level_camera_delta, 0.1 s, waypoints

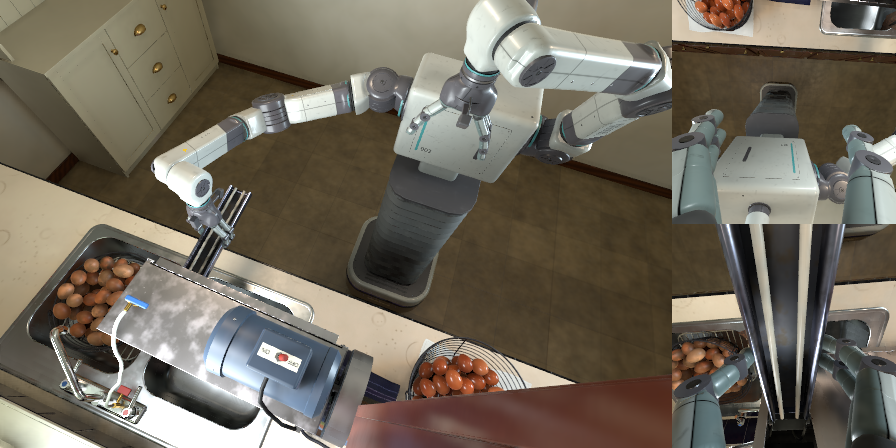R -315 913 444, -3 99 -10, 93 -1 -37, 67, tips 0 -39 145, 12 45 147, -12 45 147. L 251 525 483, 0 100 0, -94 0 35, 126, tips 0 75 145, 12 -74 147, -12 -74 147. Camera 1163, 4 88 47, 100 -5 0

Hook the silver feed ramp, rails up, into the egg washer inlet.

R498500493500500500485t500535489i500470495m500471495 L500500500500500500500
